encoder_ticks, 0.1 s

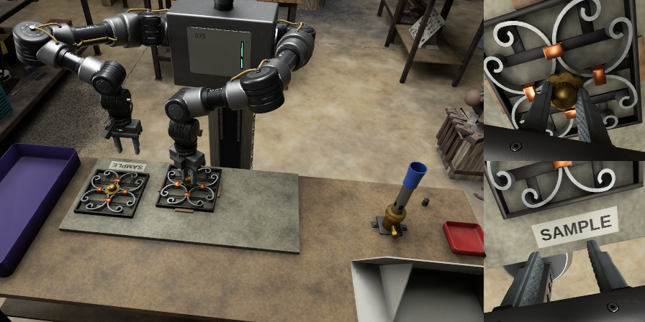R joints 103 43 -115 137 -72 -5 -3, 377 -279 957, 0 0 -100, 6 -100 0, 51. L joints 96 -8 -109 92 -70 6 165, 447 -43 932, 0 0 -100, 43 90 0, 27. Torso joints 779. Base. Camera 1251 243 1798, -72 -10 -68, -16 99 2
3222,2538,735,3604,1228,1988,2017,51,3144,1959,806,3099,1255,2111,3921,27,779,0,0,2048

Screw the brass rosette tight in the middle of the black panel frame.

3221,2538,735,3604,1228,1988,2017,51,3134,1957,799,3093,1260,2103,3916,16,779,0,0,2048
